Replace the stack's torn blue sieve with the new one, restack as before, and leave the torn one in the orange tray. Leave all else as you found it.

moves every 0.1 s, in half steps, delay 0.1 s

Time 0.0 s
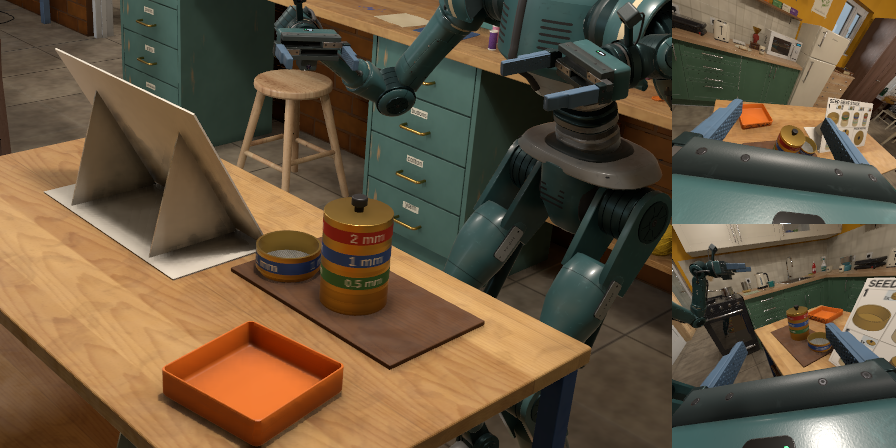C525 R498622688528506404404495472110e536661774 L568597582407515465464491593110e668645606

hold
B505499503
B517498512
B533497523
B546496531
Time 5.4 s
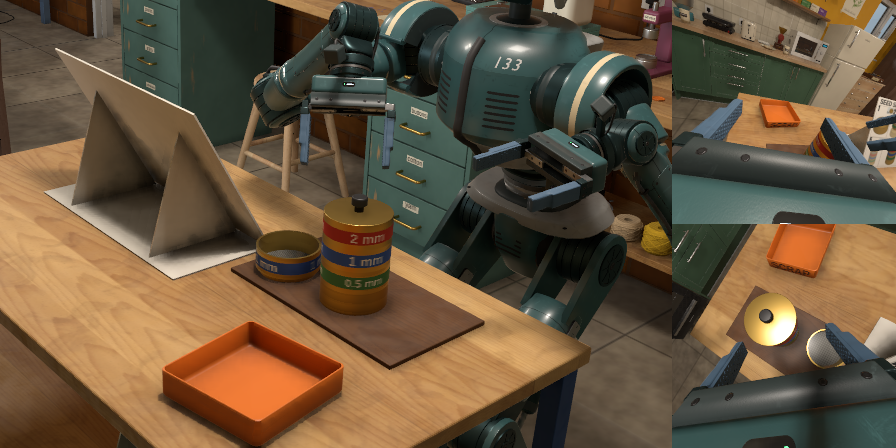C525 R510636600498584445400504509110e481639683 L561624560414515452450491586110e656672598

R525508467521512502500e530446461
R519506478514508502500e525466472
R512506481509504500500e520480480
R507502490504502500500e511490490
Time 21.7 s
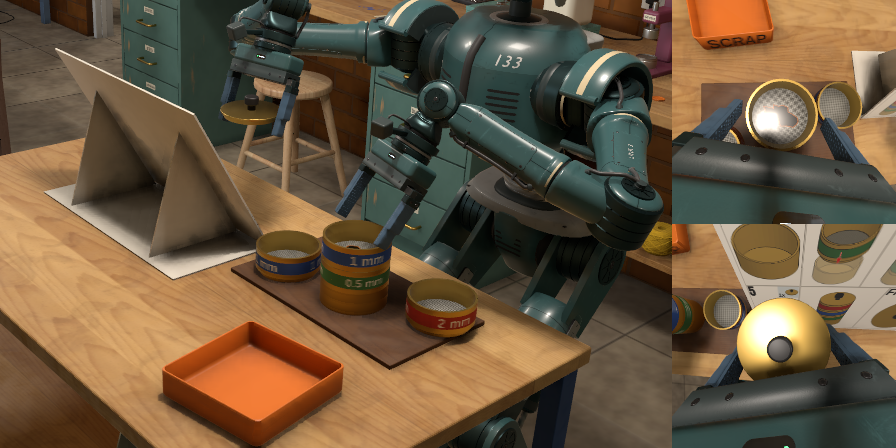C525 R470641652477591466416500554102e463625735 L516659589451583473452500588110e606636569

L494524498
L496520498
L498516499
hold
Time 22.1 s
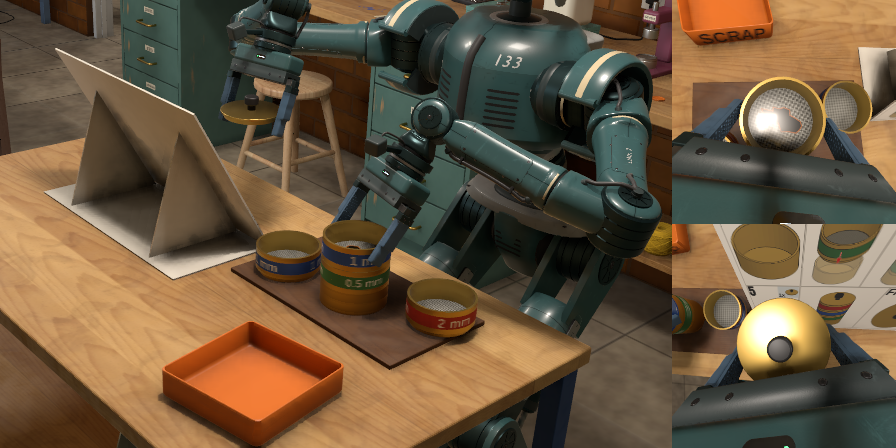C525 R470641652477591465416500554102e463625735 L515664589451583473452500588110e606639570

hold
L500500500
L500500500500500500460
L500500500500500500460
L500500500500500500460
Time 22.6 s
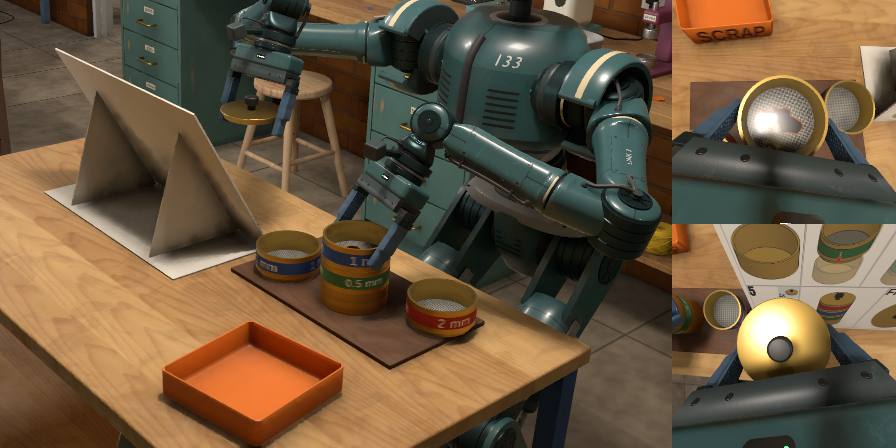C525 R470641652477591465416500554102e463625735 L515666588451583473452500588109e606639570

L500500500500500500460
L500500500500500500490
L500500500500500500490
L500500500500500500490
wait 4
L500488500
L500472500
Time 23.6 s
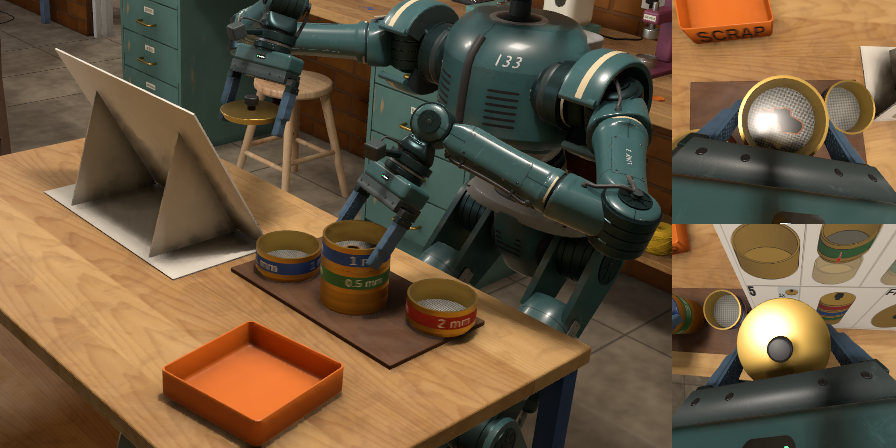C525 R470641652477591465416500554102e463625735 L515666588451583473452500588102e606639570

L500452500
L499442497500498500500
L493442486500494500500
L486452468500490500500
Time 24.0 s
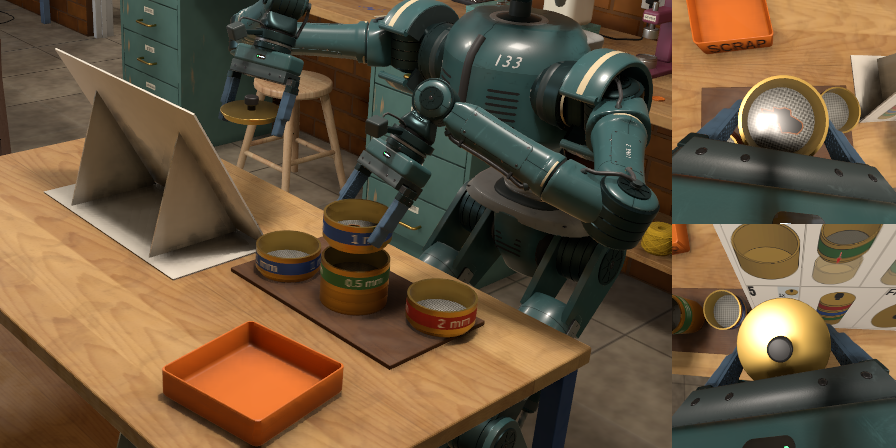C525 R470641652477591466416500554102e463625735 L515655588451583473451500587102e604635569

L473482442500490500500
L460512422500490500500
L455528413499490502500
L454530410499488502500
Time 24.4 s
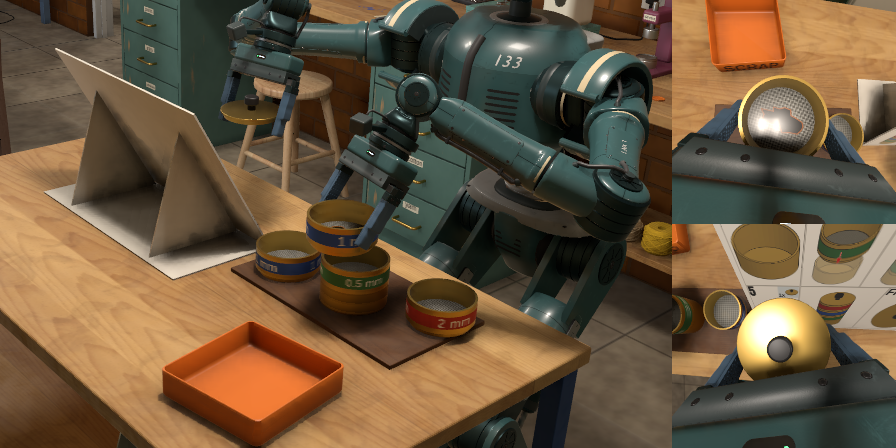C525 R470641652477591466416500554102e463625735 L508653574454583470445500583102e601633570

L456532411499488502500
L457532414499490502500
L460530417497490501500
L463528425498490499500
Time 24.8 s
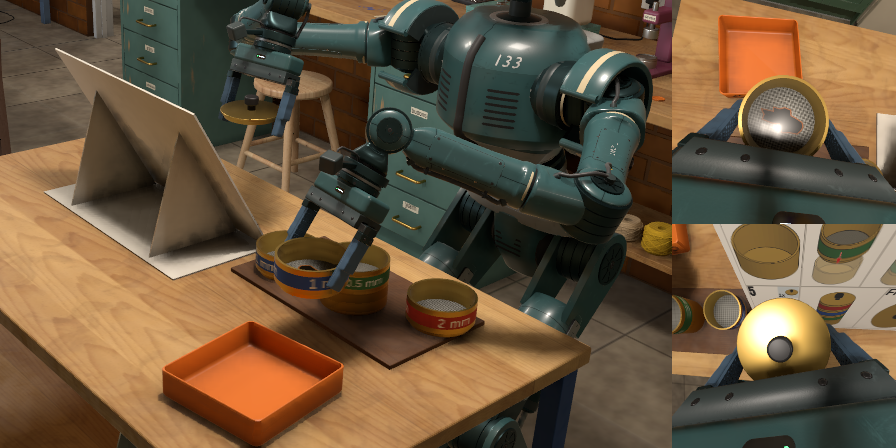C525 R470641652477591466416500554102e463625735 L498660555456583466438499579102e596634571

L467522435
L472520444499496502500
L474518449
L475518452
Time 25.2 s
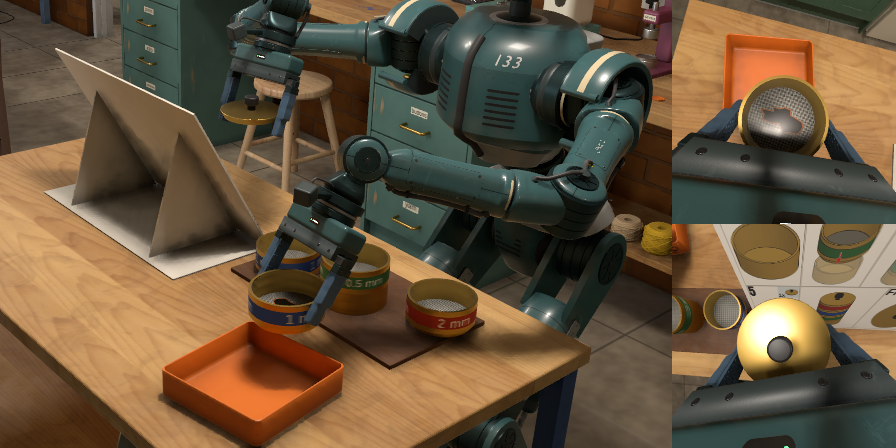C525 R470641652477591466416500554102e463625735 L492666542458583464434500576102e588634574

L474516454
L477516457
L481512468
L488508477
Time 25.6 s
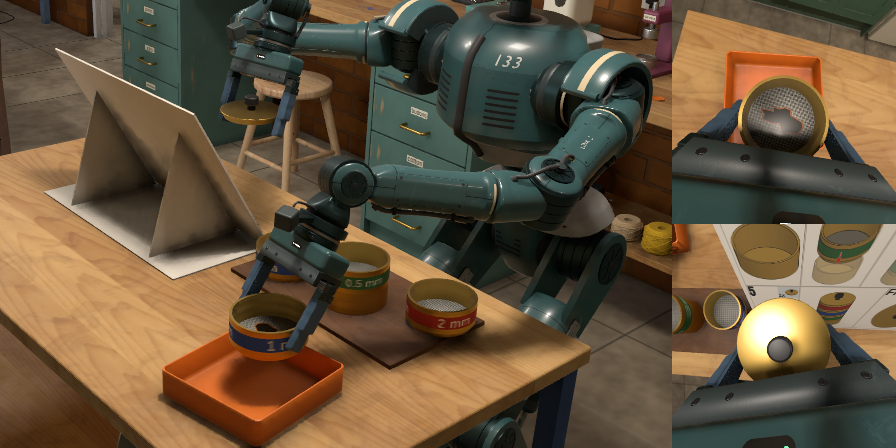C525 R470641652477591466416500554102e463625735 L487669533458583464435500576102e580633578

L494502489
hold
hold
hold
L501512498
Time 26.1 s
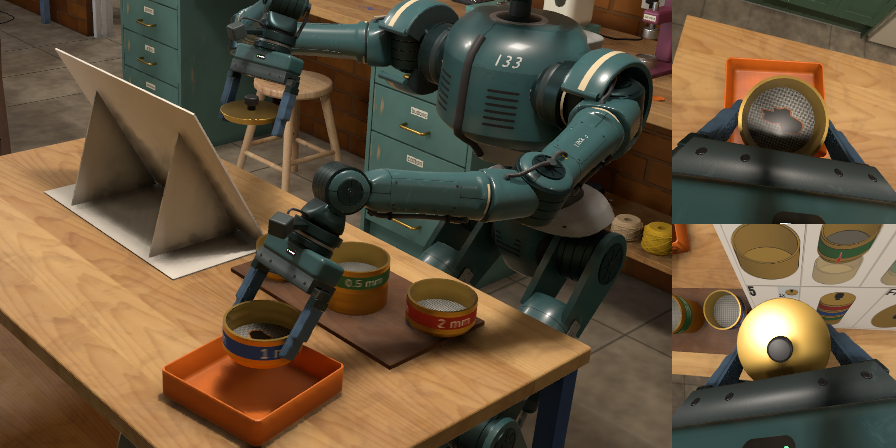C525 R470641652477591465416500554102e463625735 L485670530458583463435500576102e577633580

L501526498
L501540498
L501542498
L501536498
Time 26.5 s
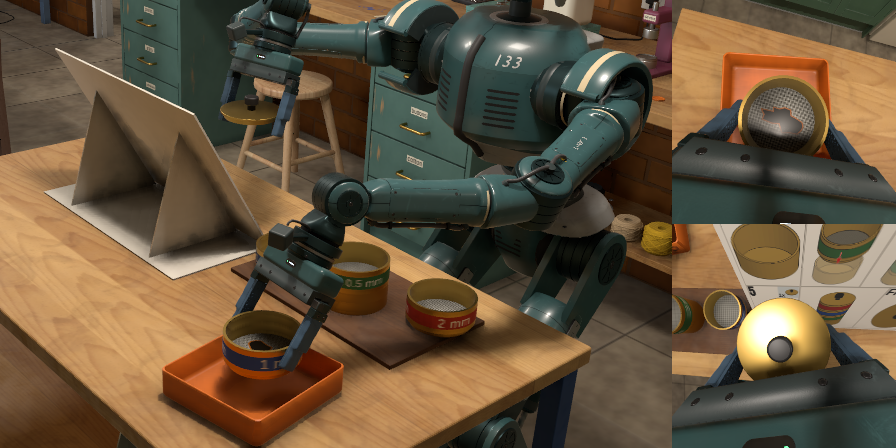C525 R470641652477591466416500554102e463625735 L485675530458583463435500576102e577635580

L498526499
L500522500
L500518500
hold
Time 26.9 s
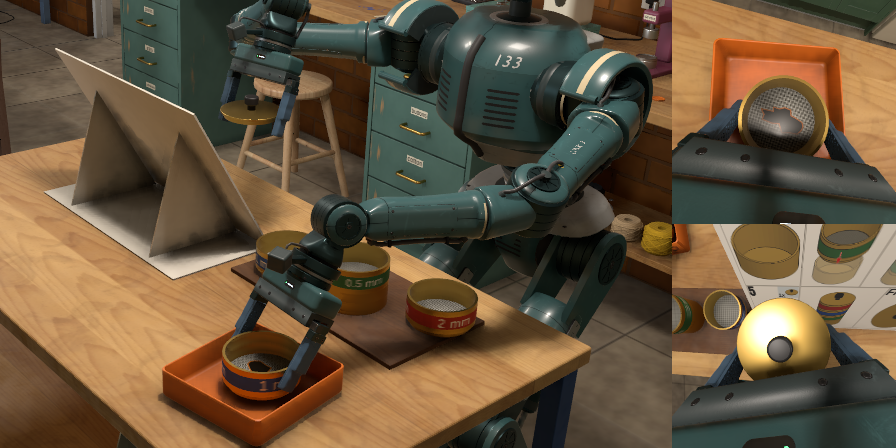C525 R470641652477591466416500554102e463625735 L485682529458583464435500576102e577638581

L499502502
hold
hold
L500504500500500500510
